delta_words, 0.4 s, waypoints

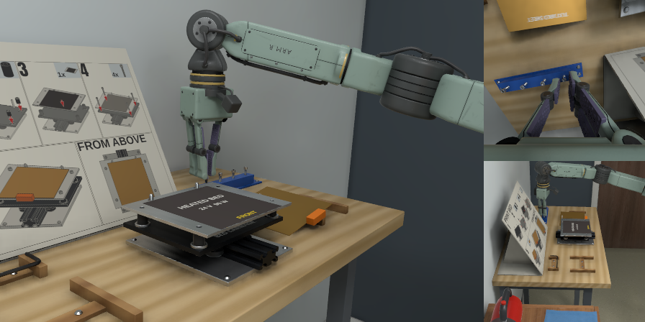R -60 202 865, 0 100 1, -76 0 -65, 15. Base. Camera 259, 1 21 98, 100 -5 0

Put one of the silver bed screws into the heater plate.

R down 4 tipaway 0 close 1 B500500500
